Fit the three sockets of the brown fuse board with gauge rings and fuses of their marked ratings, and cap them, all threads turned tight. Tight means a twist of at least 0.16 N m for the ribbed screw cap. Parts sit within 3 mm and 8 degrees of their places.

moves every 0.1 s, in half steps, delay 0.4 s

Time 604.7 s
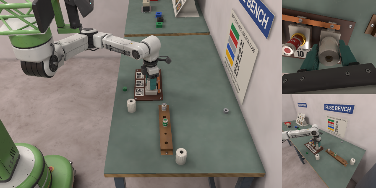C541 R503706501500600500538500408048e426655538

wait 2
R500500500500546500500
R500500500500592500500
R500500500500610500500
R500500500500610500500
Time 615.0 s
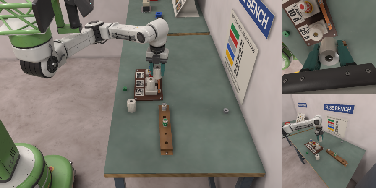C541 R510683497500600499599500484041e436645536

R494542520502472500500e482508504
R500524504
R500508500500498500500
hold
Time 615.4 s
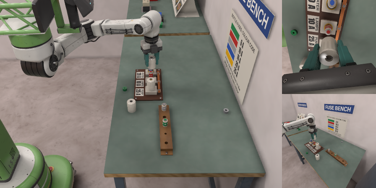C541 R504684517500600500594500535041e424645541

hold
R500516498e498492502
R500536498e494502501
R500548500e494504501
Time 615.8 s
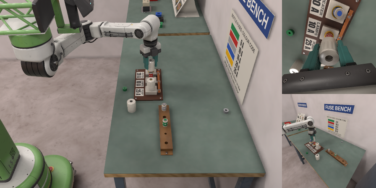C541 R504690520500600500589500546041e422647541

R498550500e496510500
R498538500
R500526500
R500518500
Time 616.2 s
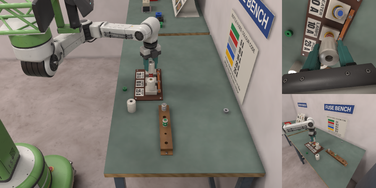C541 R504694520500600500589500546041e421646541

R500514500
hold
hold
R498500500500544500500
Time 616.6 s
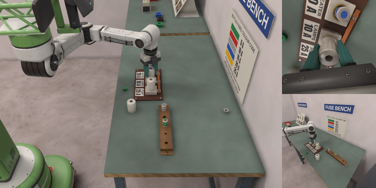C541 R504703520500600500589500546041e420649541

R498502500500588500500
R498502500500606500500
R498500500500610500500
R498502500500610500500
